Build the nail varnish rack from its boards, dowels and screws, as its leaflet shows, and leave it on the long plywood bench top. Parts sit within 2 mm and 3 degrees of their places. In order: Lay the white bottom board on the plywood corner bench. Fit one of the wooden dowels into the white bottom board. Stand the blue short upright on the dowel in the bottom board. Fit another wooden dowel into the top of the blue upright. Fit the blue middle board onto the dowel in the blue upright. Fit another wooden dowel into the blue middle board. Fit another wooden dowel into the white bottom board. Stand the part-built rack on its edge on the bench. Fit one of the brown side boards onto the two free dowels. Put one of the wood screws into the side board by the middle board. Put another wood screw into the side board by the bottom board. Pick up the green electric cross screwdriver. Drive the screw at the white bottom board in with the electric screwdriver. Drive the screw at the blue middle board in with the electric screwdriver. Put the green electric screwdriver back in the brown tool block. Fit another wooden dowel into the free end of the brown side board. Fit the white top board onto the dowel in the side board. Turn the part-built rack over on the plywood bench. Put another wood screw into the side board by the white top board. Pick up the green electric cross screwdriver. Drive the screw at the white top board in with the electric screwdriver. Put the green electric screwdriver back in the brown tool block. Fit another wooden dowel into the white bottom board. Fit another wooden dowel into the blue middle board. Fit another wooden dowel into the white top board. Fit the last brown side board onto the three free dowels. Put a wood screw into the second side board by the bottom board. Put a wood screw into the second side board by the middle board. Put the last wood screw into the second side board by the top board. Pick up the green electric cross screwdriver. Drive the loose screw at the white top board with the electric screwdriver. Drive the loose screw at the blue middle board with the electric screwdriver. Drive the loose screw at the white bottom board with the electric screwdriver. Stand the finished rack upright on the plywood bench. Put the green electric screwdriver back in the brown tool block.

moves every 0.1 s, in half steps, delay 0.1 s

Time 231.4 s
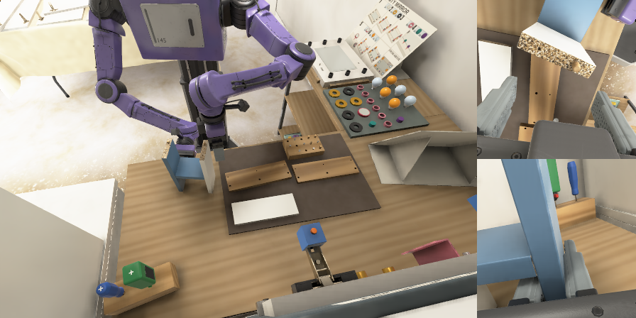C556 R443681347492501400400500508020e375650429 L485648355500600501482499598094e548609408

L576640492498492499500
L572638494e525558546
L562634497497494500500
L543612500
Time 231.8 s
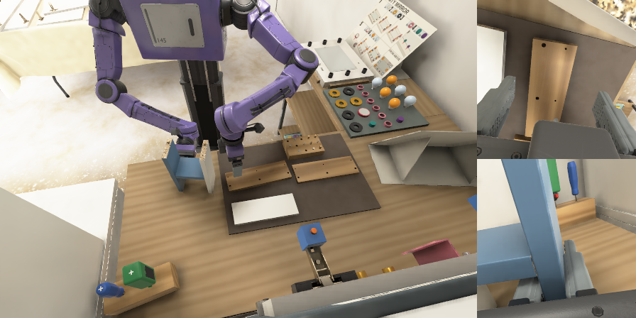C556 R443681347492501400400500508020e374650429 L498672354500600501478499598094e553618416

L527586500
L510550500
hold
L500506500
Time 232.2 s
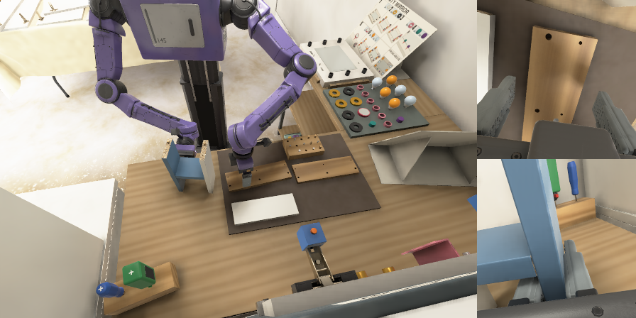C556 R443681347492501400400500508020e374650429 L504688354500600500477500597094e554625420

hold
hold
L498516499
L498534499
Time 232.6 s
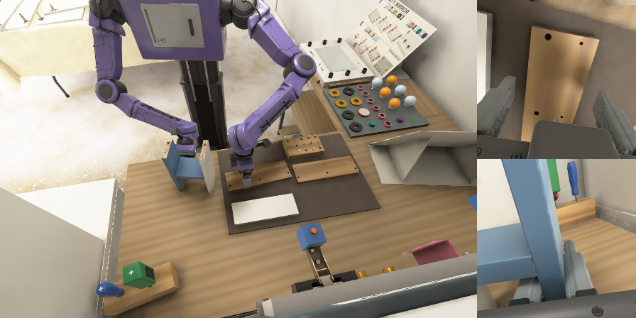C556 R443681347492501400400500508020e375650429 L504689354500600500477500597094e554625421

L498546499
L500546500
L500542500
L500536500
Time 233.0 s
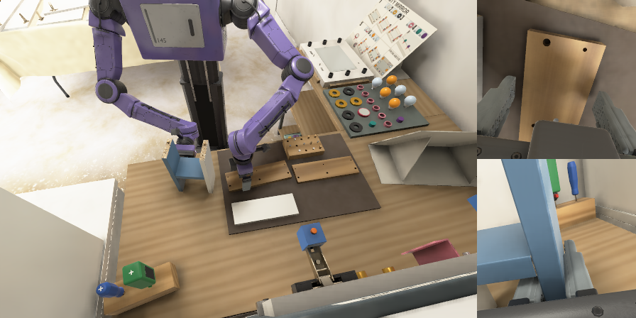C556 R443681347492501400400500508020e374650429 L503696354500600500477500597094e553627421

L500526500
hold
hold
hold
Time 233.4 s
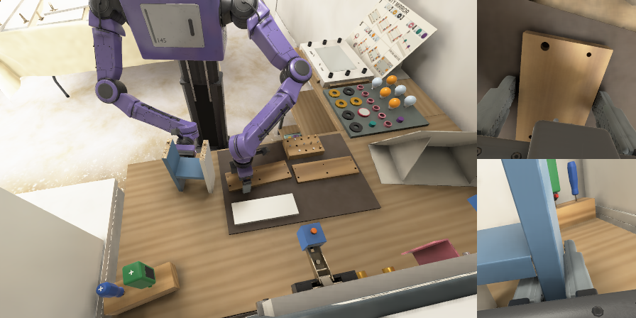C556 R443681347492501400400500508020e375650429 L504700354500600500477500597094e552629421

hold
L500500500500500500460
L500500500500500500460
L500500500500500500460
L500500500500500500490
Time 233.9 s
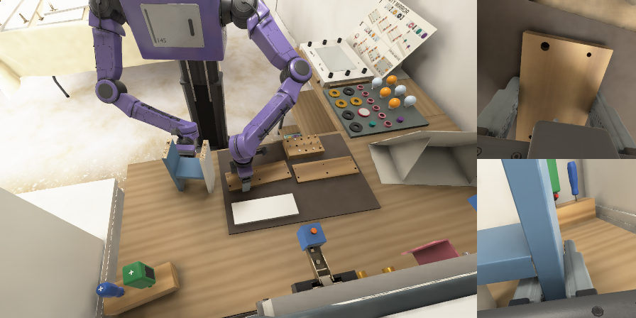C556 R443681347492501400400500508020e375650429 L504700354500600500477500597080e552629421

L500500500500500500490
L500500500500500500490
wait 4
R500500500499500502530 L498476499
R500498500 L500450500
L500420500498502499500
R499496504498500499500 L502406507496508499500
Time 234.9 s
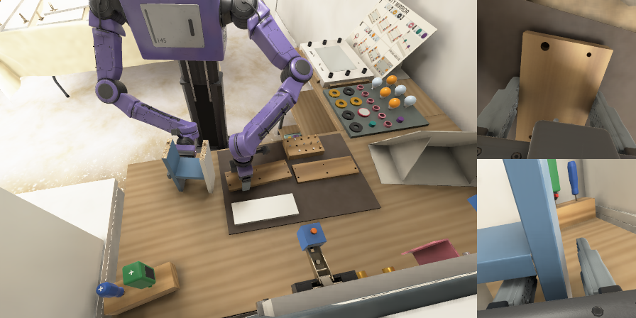C556 R443682347492501400400500508050e375650429 L503697354500600500477500597080e553628421

R501498526 L504396518486522499500
R503498550 L506396529474538498500e557458540
R506498572 L502404534466550499500
R508498583 L496416535461556498500
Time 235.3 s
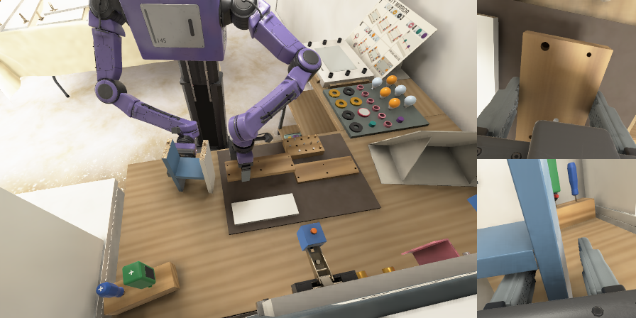C556 R444681350492500400400500508050e374650430 L504681356500600492487508599080e559621424

R509494589500500500500e485520534 L492428531461558498500
R505484586501498498500e479518534 L485432526460556497500
R502460574506496499500e465510526 L479436522461556498500
R497430558511490498500e450496513 L474434518458556499500
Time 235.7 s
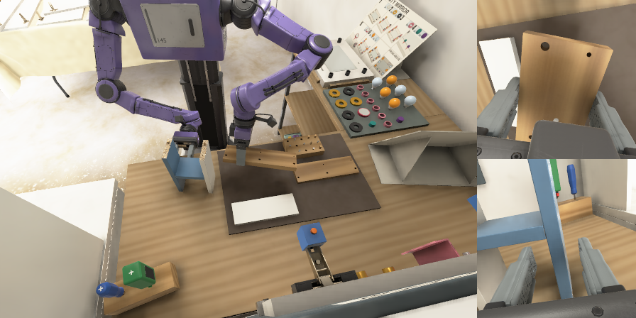C556 R445680365493501400400500507050e371653435 L503668361494595470520530593080e569614434

R493394530517486498500e439476495 L466436515460556500500
R491368506521482496500e434460481 L460434513457556500500
R490352487524480495500e438446466 L453432510457556500500
R490346477525478494490e443438460 L446432505457556500500
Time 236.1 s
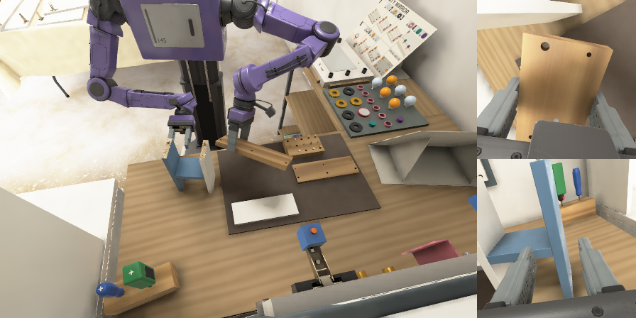C556 R444666372500510400400501500050e361651435 L498657364481586452548550572080e574608442

R491344476526476495500e451432456 L440432503459554502500
R491342476526474495500e458428456 L434430501459554502500
R489342482526474495500e464426458 L427428498456554502500
R486342489526474492500e467424460 L421428496455554504500
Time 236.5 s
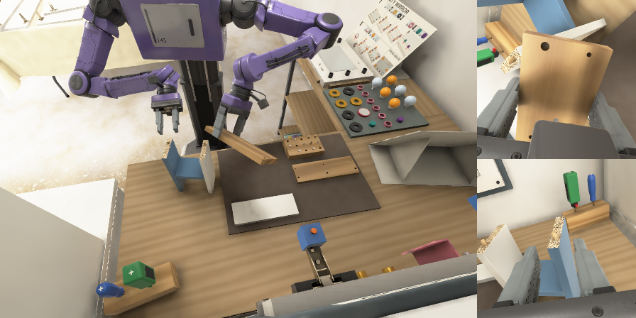C556 R443640368513525404401505488040e353640428 L488645365463573442566564539080e576604446

R481342498526474492500e472424464 L412428494455552504500
R478342503525472494500e478426466 L406430495455552504500
R474344501525472494500e485426466 L401432496452552504500e478522459
R475348496524474495500 L398438496451550506500
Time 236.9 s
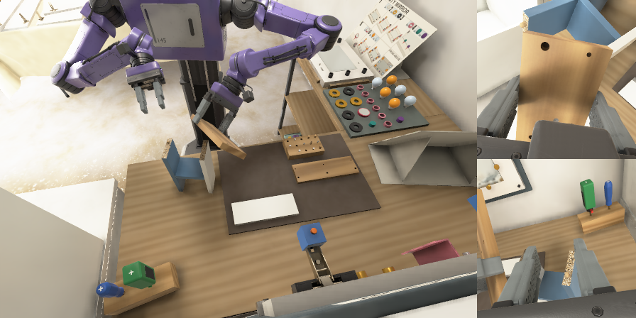C556 R440613366529538412404512474040e348627421 L474633364443557440571570499080e575606443

R482364484522476494500e497420468 L397442498451550506500
R490388473519478494500e498418473 L399448502451548506500
R506434459514484495500e499436482 L402456504448546506500
R515474456508490496500e501458488 L411464506450544507500
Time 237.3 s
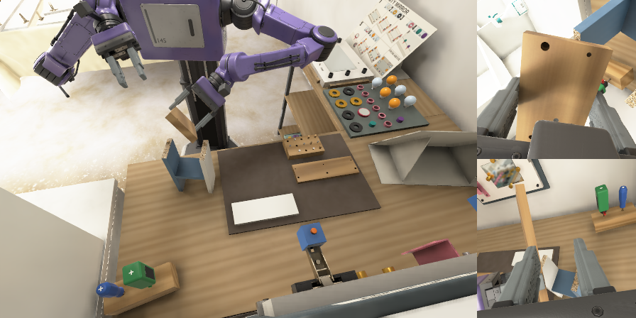C556 R436589364542548423409519462040e347614416 L457624363425539446563566459080e570610434

R515500466 L426474505458536506500
R509504482 L446482505468528503500
L468490503480516503500
hold
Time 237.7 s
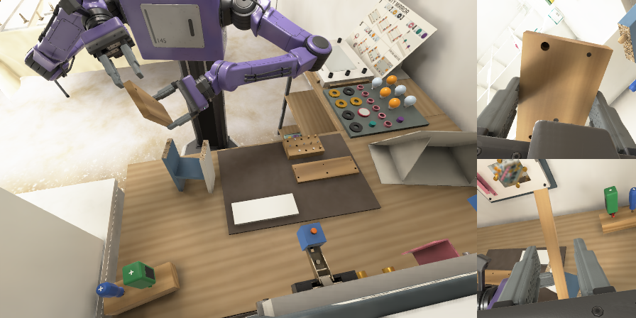C556 R438586358546550427411522459040e347608414 L443618364413524457549553431080e565613427

hold
hold
hold
hold
